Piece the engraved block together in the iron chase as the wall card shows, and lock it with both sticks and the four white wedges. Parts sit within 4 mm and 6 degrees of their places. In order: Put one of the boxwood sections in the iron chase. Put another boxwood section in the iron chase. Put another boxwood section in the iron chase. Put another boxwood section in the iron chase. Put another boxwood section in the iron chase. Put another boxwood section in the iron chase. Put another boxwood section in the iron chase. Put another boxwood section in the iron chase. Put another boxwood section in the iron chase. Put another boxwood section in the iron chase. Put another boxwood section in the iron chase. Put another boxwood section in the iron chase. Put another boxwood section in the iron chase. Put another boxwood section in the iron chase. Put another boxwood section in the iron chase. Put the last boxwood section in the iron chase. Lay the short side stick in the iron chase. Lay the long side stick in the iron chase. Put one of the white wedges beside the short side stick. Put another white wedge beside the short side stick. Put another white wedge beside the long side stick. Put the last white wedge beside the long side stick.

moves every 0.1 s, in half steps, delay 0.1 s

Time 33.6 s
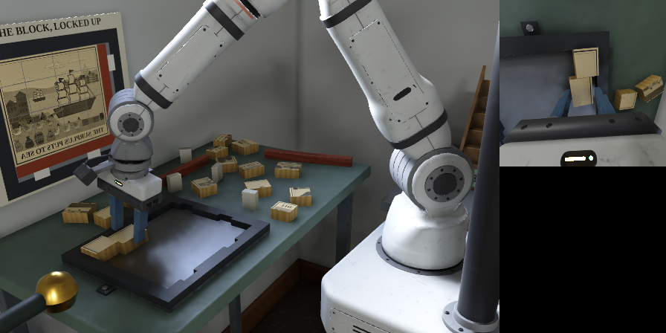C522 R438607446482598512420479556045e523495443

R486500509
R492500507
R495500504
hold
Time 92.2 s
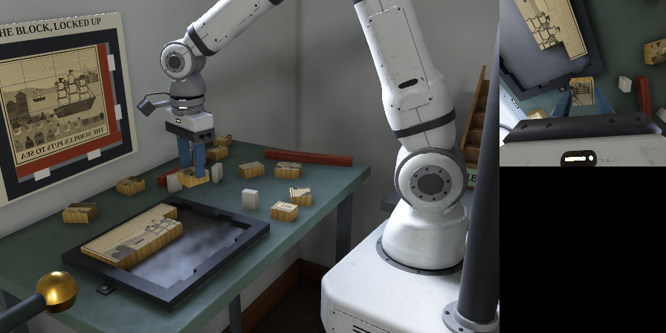C522 R465594482500600500444500583042e541487457

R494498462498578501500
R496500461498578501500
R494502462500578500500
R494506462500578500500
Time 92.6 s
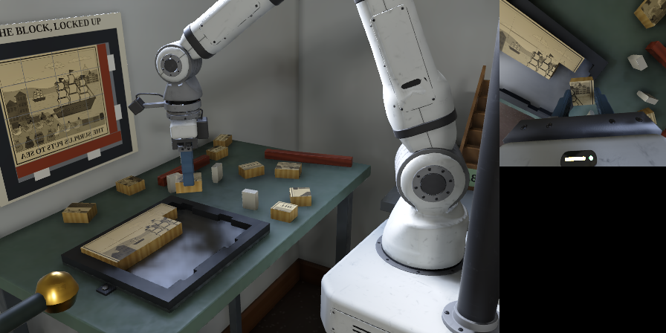C522 R464594474500600500498500600042e541487454

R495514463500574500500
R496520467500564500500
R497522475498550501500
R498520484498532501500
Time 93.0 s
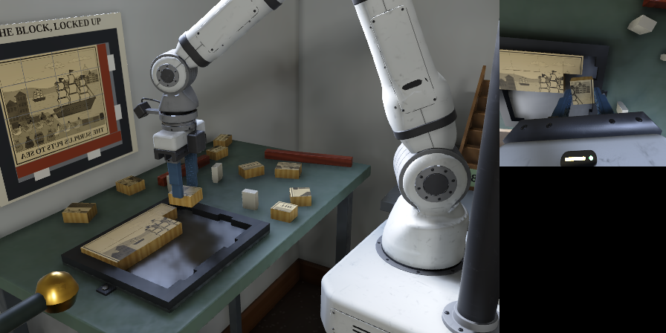C522 R463597466500600500547500588042e540487452

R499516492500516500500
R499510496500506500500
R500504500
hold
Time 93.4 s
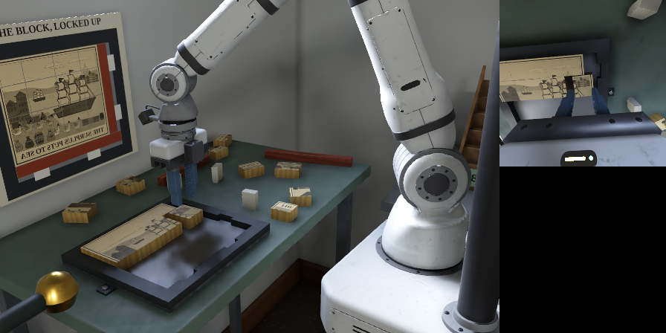C522 R462600465499600500557500582033e538488451

R500500500500500500518
hold
hold
hold
hold
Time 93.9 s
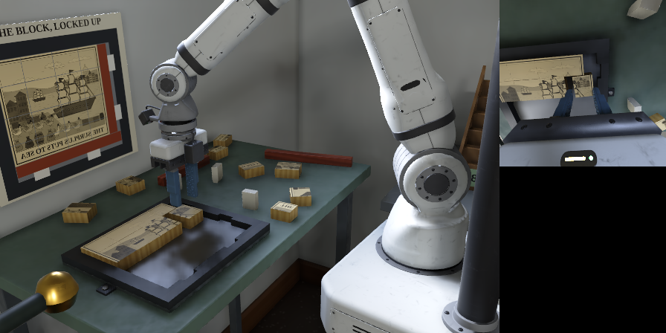C522 R462600465499600500557500582043e538488451

hold
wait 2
R500496500
R500492500
R500488500498500501500
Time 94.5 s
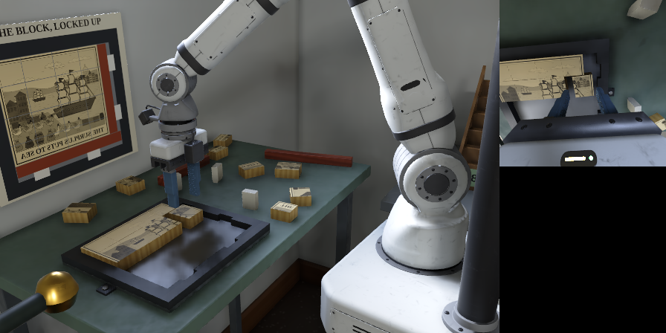C522 R462600465500600500557500582051e538488451

R501488502495500504500
R502490506486500509500
R501496508481500513500
R501500508480500514500
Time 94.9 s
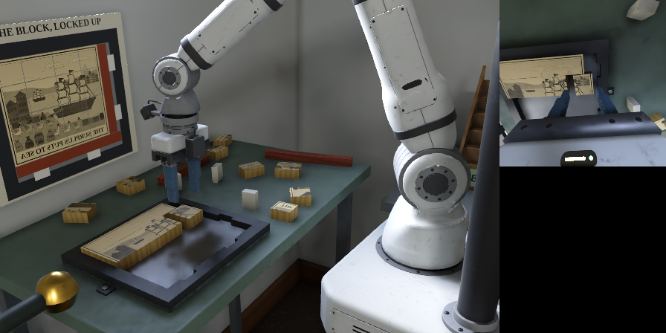C522 R462598465496600495557506582051e540487452

R500502506481500511500
R502504506488500507500
R501504504495500504500
R500504500
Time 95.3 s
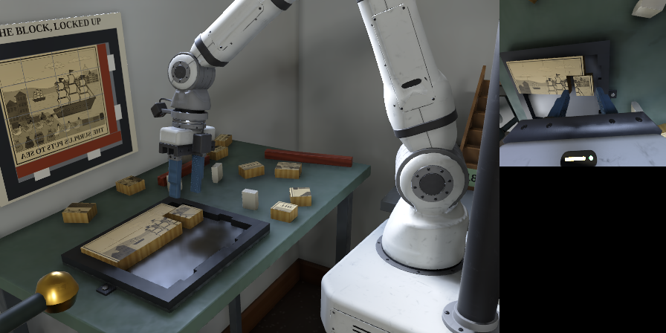C522 R463598467488598482556521580051e542486455

hold
R500502500
hold
hold
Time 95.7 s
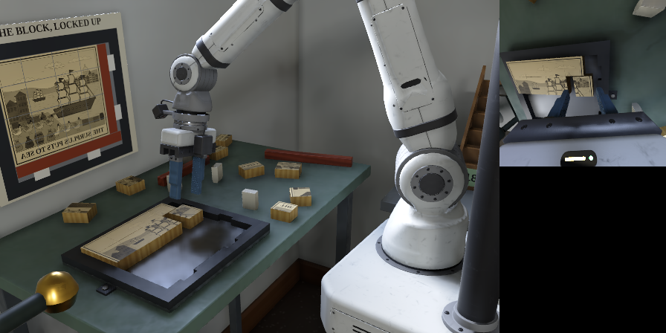C522 R463599467487598482556522580051e542486455

hold
R501512497500500500489
R503522497
R501526497
R502522499
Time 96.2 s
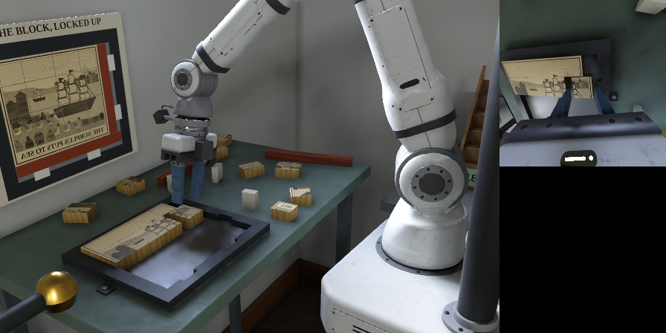C522 R463602466487598482556522580040e541487455

R500518500
R500514500
R500510500
R499506498
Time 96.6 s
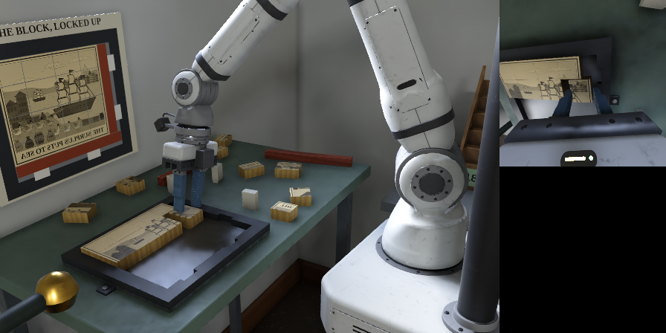C522 R463606466487598482556522580040e539488456

R496502495
R494500489
R491500486
R491500486
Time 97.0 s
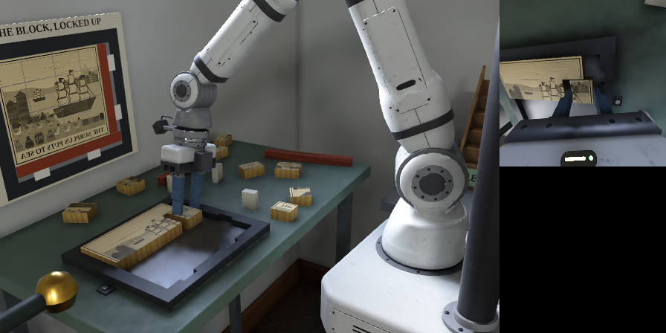C522 R462607465487598482556522580040e538488456

R491500486
R491498488
R495498491
R496500495
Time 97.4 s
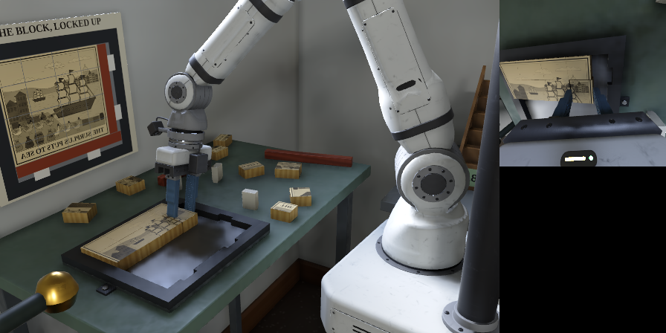C522 R460606462487598482556522580040e537489455

hold
hold
R501498502498500501519
R503494503
R501488504500500500500
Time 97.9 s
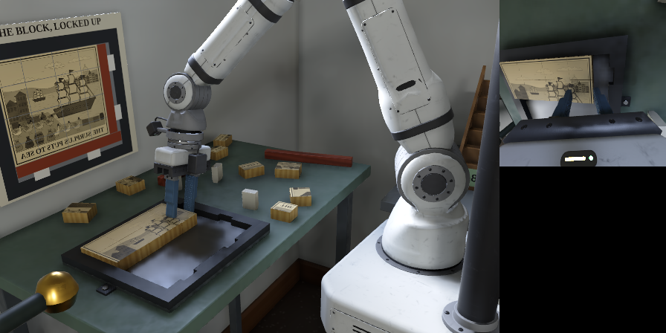C522 R460606462487597482556522580040e536489455

R498480505
R487470518502500499500
R477462534504502499500
R459466556507504497500
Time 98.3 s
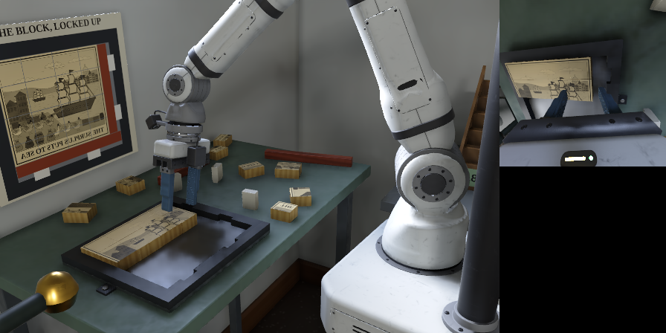C522 R459602464487598482556522580060e538488455

R446476573512504498500
R436488586514504497500
R434496591513504495500
R432500592513504495500
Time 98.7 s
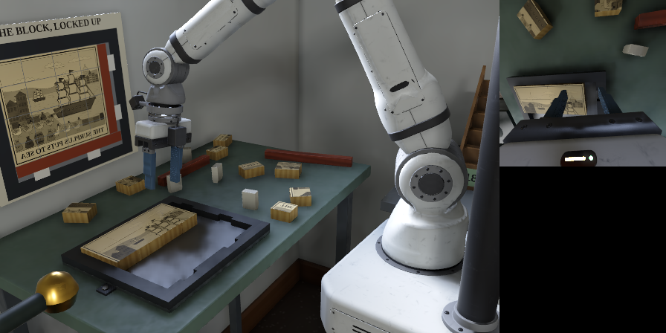C522 R448597479489599490558515580060e531491459

R432502592514506497500
R435504588515506499500
R440508584513504500500
R450510568510502498500
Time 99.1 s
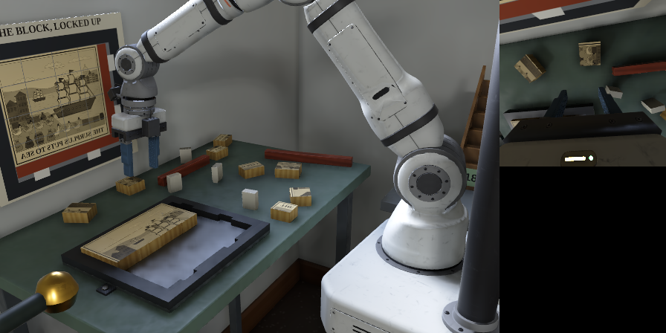C522 R434597498492600499562505579060e518501467

R464510547508502499500
R480508527
R492506512
R497504503
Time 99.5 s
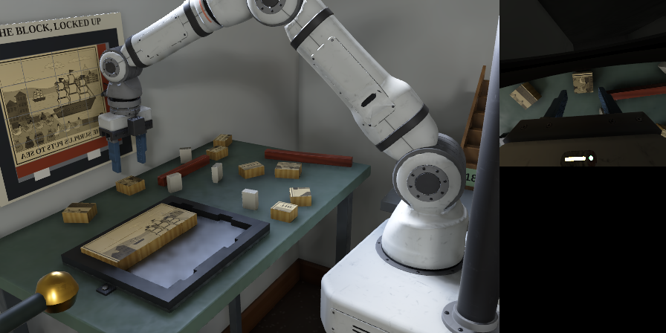C522 R426599510493600505563500578060e511508472

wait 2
R502500499
hold
R500500500
hold
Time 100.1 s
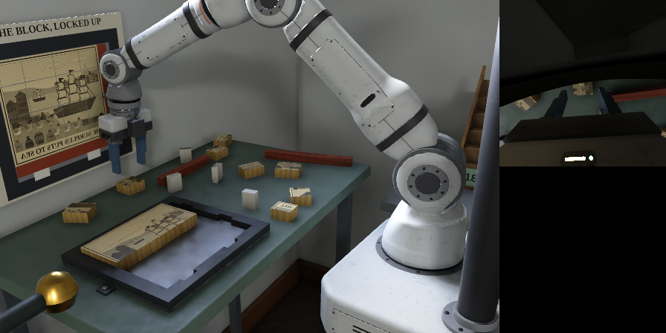C522 R426600510493600505563501578060e510508472

hold
R500512500
R501526497
R501534497502502499500
R502534499
